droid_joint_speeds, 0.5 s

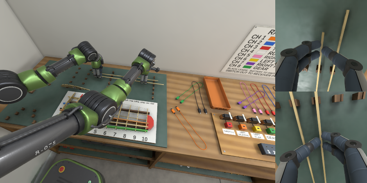R joints 12 49 46 16 -61 154, 778 -346 46, -6 -1 -100, -98 -19 6, 0, tips 0 -9 146, 12 8 147, -12 9 146. L joints -26 47 50 -23 -68 -139, 721 -51 48, -5 -1 -100, 98 19 -5, 0, tips 0 9 145, 12 -8 147, -12 -8 147. Torso joints 619. Base. Camera 226 -468 650, 59 17 -79, 33 -94 4

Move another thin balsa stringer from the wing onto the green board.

[0.00, 0.01, -0.03, 0.00, 0.02, -0.01, 1.00, 0.000, 0.000, 0.000, 0.000, 0.000, 0.000, 0.000, 0.000, 0.000, 0.00, 0.00, -0.02, 0.00, 0.01, 0.01, 1.00, 0.000, 0.000, 0.000, 0.000, 0.000, 0.000, 0.000, 0.000, 0.000, 0.000, 0.000, 0.000, 0.000]
